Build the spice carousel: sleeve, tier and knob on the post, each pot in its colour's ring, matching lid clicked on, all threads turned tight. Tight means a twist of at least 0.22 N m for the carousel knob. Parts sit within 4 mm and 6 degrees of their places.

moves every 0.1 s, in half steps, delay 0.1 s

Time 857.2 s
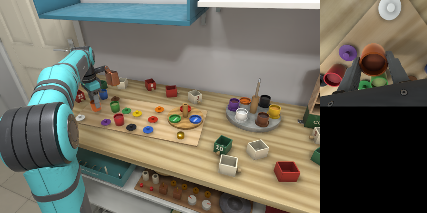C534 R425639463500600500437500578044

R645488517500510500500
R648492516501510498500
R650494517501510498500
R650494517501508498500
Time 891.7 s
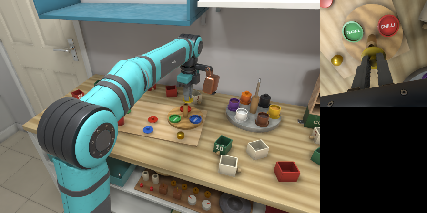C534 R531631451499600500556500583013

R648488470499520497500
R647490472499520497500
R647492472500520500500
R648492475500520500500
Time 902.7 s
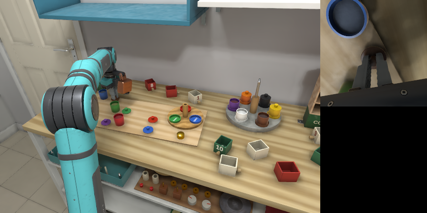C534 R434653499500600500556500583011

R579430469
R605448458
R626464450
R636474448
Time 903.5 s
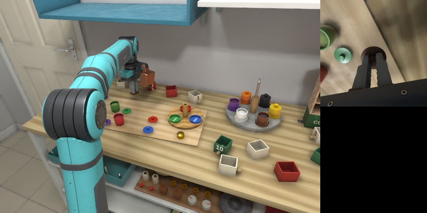C534 R468641486500600500556500583011

R639482445
R639482445
R639484445
R638484442
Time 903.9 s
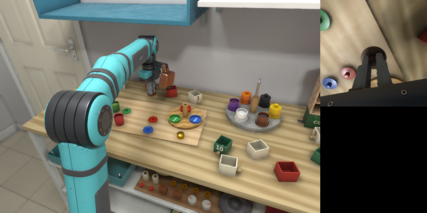C534 R490638478500600500556500583011

R638484442
R638484442
R638484444
R636484443
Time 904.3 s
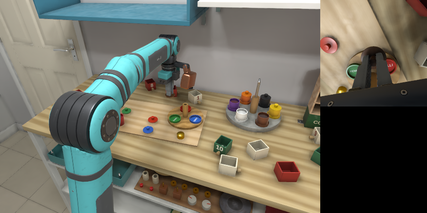C534 R512636469500600500556500583011

R636484443
R637486441
R637486441
R637486441
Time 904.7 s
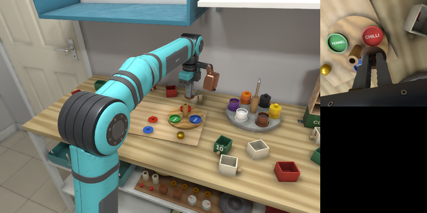C534 R534634461500600500556500583011

R635486439
R635488439
R635488439
R635490441
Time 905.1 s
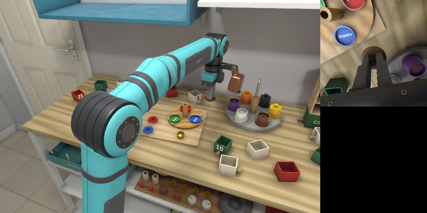C534 R556633452500600500556500583011

R637488441
R637490441
R637492441
R636494443
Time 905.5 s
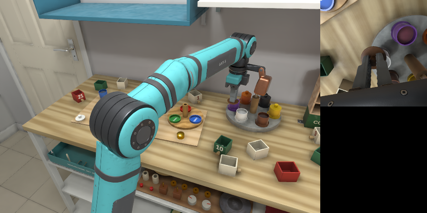C534 R577631443500600500556500583011

R625506447
R612518453
R580532465
R549538478
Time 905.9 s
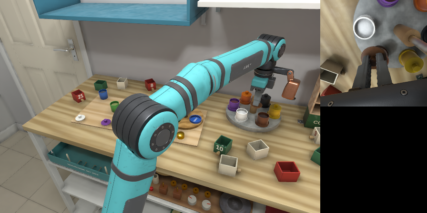C534 R597633435500600500556500583011

R522528490
hold
R502504496
hold
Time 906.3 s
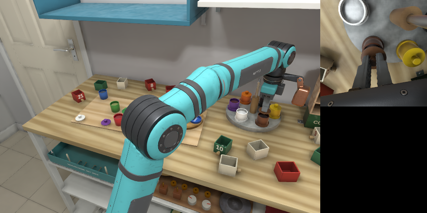C534 R602638433500600500556500583011

hold
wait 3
R496496498
R494496498
hold
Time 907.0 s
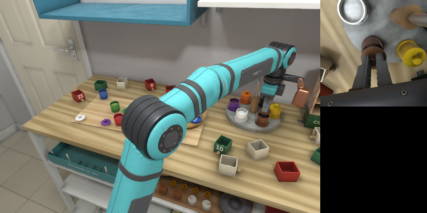C534 R602638433500600500556500583011

hold
R496496498
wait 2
R498504499
R499514497
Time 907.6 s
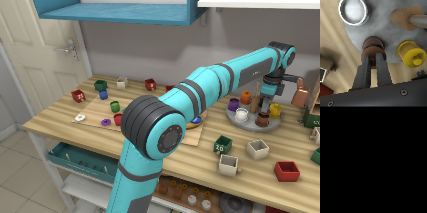C534 R601638433500600500556500583011

R499520497
R499522497
R498522499
R498524499
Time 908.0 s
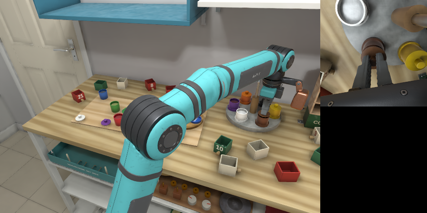C534 R602642433500600500556500583011

R498524499
R498524499
hold
hold
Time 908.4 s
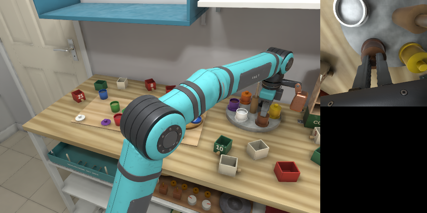C534 R601643433501600500556499583011

hold
R498510499
R498500499499500502514
R498496499
hold
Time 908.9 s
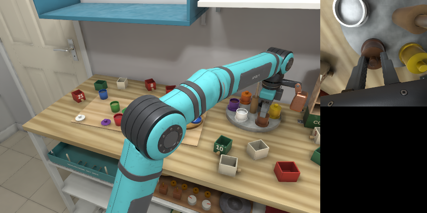C534 R602643433500600500556500583025

hold
R497492497
R493480497
R486466498
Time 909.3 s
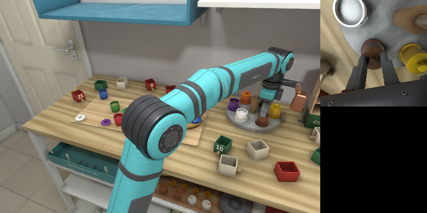C534 R601643433500600500556500583025

R458456501
R429454504
R395466507501502498500
R373480511
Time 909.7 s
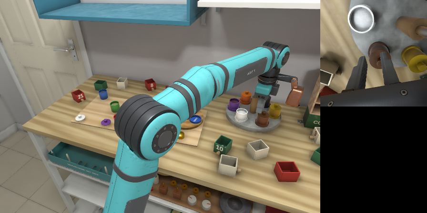C534 R593637434500600500557500582025

R360492511500504500500
R356498512
R352500510
R351500512500502500503
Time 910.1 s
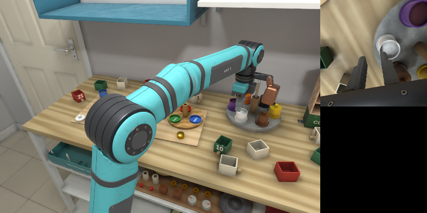C534 R571636436500600500558500581025

R351500512
R351500512502502501500
R351500512
R351500512501502503500
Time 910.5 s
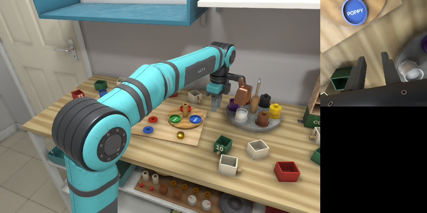C534 R547637438501600500559500581028

R351500512499502502500
R351500512500504500500
R351502512
R351500512
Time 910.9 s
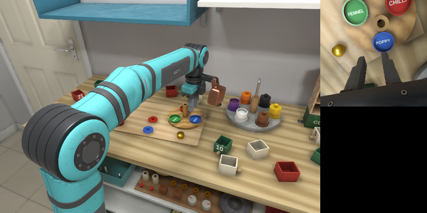C534 R524637440501600500560500580028

R353502513501502503500
R353502513
R352502514499502502500
R350502514
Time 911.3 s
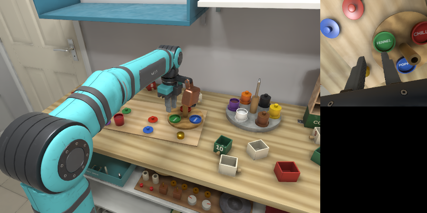C534 R501638443500600500561500579028

R352502514500502500500
R352502514
R352500514501504503500
R352500514
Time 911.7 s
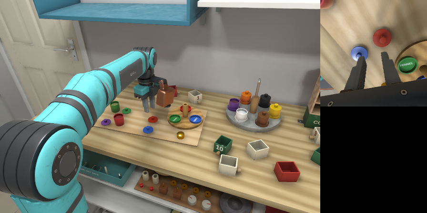C534 R478638445501600500562500578028

R352502514
R352504514
R351504516500502500500
R354504515
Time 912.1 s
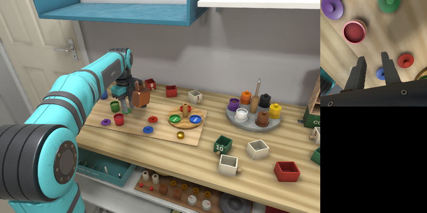C534 R455639447501600500563500578028

R360510516
R374518513501502503500
R406528510
R441534505
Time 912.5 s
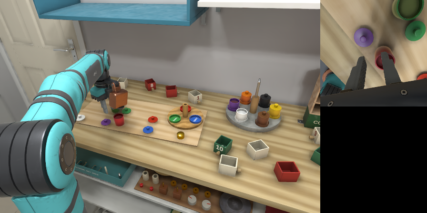C534 R435642450501600500564500577028

R471526503
hold
R496504500
hold
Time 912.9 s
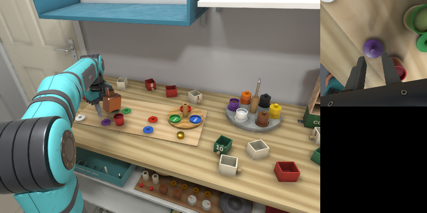C534 R431645450500600500564500577028

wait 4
R503498497
hold
hold
R501498498
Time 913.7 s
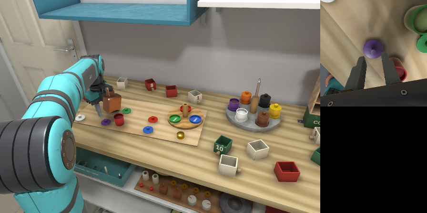C534 R432646450500600500564500577028

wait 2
R499510497
R499522497
R499540497
R499550497
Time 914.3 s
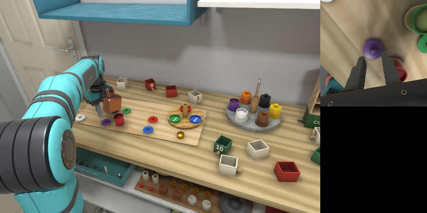C534 R431648450500600500564500577028

R499548497
R499538497
R501524498
hold
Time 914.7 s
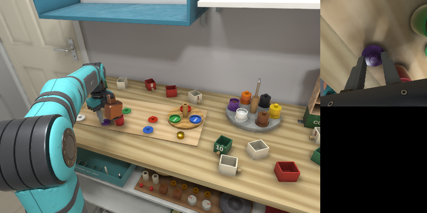C534 R431655450500600500564500577028

hold
R501500498500500500472
hold
hold
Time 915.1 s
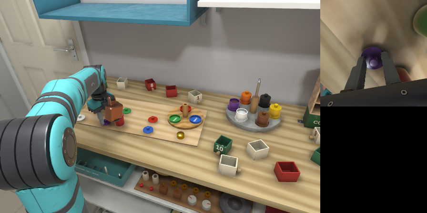C534 R431656450500600500564500577015

hold
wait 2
R501480498
R505460498
R522432499500502500500
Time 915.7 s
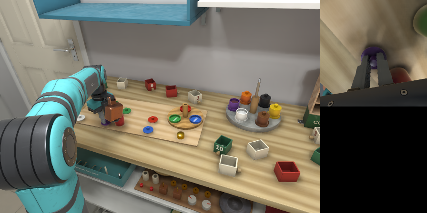C534 R431655450500600500564500577013

R545414502500506500500
R581420504500508500500
R612436507500512500500
R636456509500512500500
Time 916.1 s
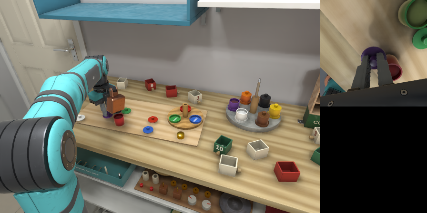C534 R439644451500600500566500575013

R646468511501514498500
R650474511501514498500
R652476511501516498500
R653478509501516498500
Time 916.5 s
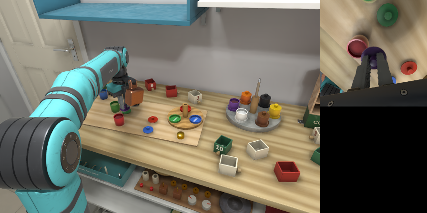C534 R461638453499600500572501570013

R655478510501516498500
R653480509499514497500
R655480510499514497500
R655484510499514497500
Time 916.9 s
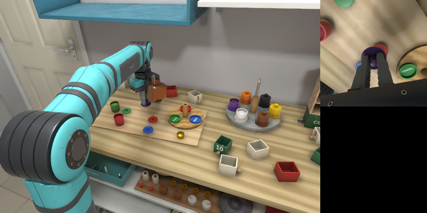C534 R485635455499600500577501564013

R655484510501516498500
R653486509501516498500
R653488509501516498500
R652490511501514498500
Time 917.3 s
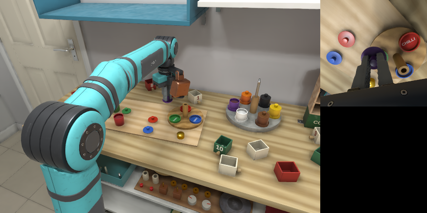C534 R509633457500600500582500557013

R654490512500514500500
R652494511500514500500
R653494509500516500500
R653496509499516497500
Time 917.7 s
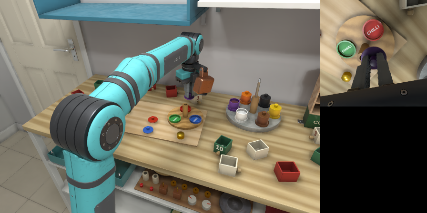C534 R534632459499600500586501551013

R653498509499516497500
R652500511501514498500
R650502511501514498500
R644506510501514498500
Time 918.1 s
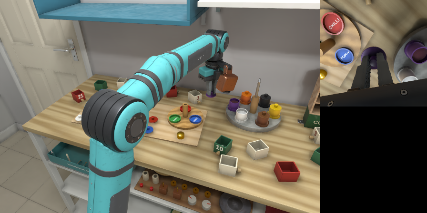C534 R558632461499600500590501543013

R630514506501514498500
R598526505
R562532503
R530526500
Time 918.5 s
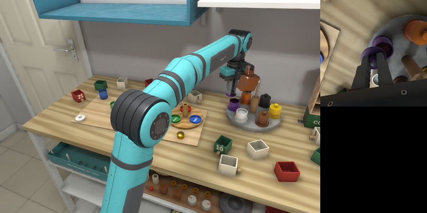C534 R577635462500600500593500537013

hold
R503504499500502500500
hold
hold
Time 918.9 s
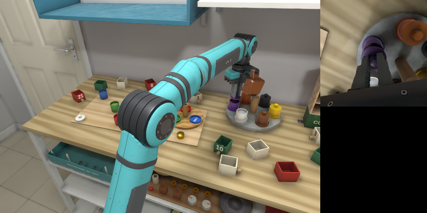C534 R580638462500600500593500536013

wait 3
R496496498
R494496498
hold
hold
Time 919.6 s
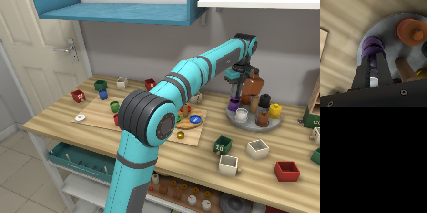C534 R580638462500600500593500536013

hold
R496506498
R497514497
R497520497
R499522497
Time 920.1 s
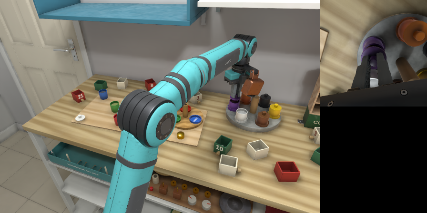C534 R580640462500600500593500536013

R498522499
R498524499
R498524499
R498524499
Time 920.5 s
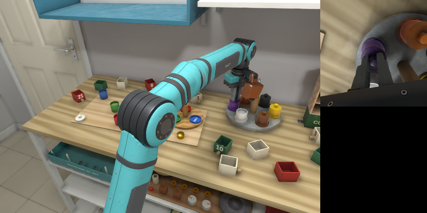C534 R580643462500600500593500536013

hold
R500524500
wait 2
R498510499
R498500499500500500512
R498496499
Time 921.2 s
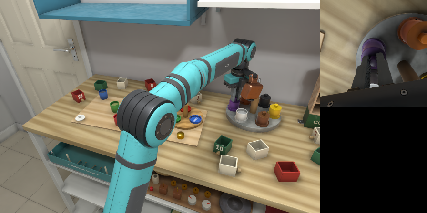C534 R580643462500600500593500536013

hold
hold
R497492497
R494480498
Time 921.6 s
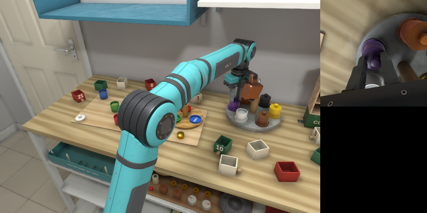C534 R580643462500600500593500536025

R486464496
R460452496500498500500
R430448496
R395460496500496500500
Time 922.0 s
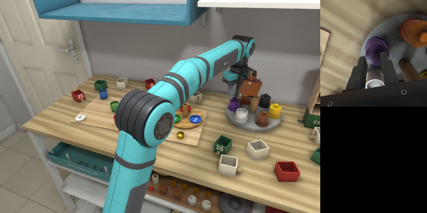C534 R575637462500600500593500537025

R373474495500496500500
R360488496500496500500
R354494496500496500500
R352496495500496500500
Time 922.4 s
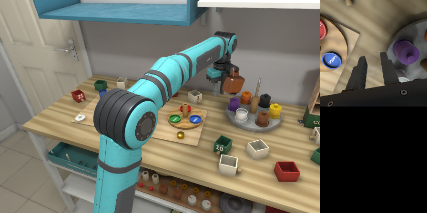C534 R555635462500600500592500538025

R351496497500494500503
R352498495
R349498496500494500500
R350500494
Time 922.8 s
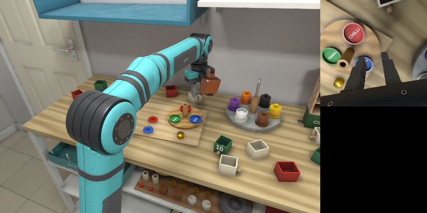C534 R532635462501600500591500541028

R349500496502494501500
R351502497
R351500497499494502500
R351500497
